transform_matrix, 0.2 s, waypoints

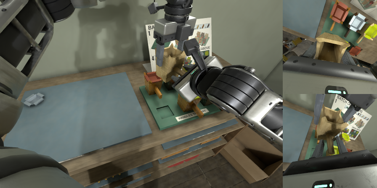R 471 74 1094, 73 50 -47, 68 -47 57, 40. L 505 126 1115, 0 0 -100, 83 -55 0, 71. Base. Head 26 45. Camera 113 36 1339, 63 32 -71, 45 -90 0
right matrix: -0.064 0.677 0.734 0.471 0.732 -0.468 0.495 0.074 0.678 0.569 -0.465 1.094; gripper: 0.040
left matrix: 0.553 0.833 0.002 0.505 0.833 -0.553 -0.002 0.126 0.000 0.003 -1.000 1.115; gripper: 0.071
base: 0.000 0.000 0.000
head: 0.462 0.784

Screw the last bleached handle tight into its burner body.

right matrix: 0.017 0.648 0.762 0.471 0.850 -0.410 0.330 0.074 0.526 0.642 -0.557 1.095; gripper: 0.000
left matrix: 0.553 0.833 0.002 0.505 0.833 -0.553 -0.003 0.126 -0.001 0.004 -1.000 1.115; gripper: 0.061
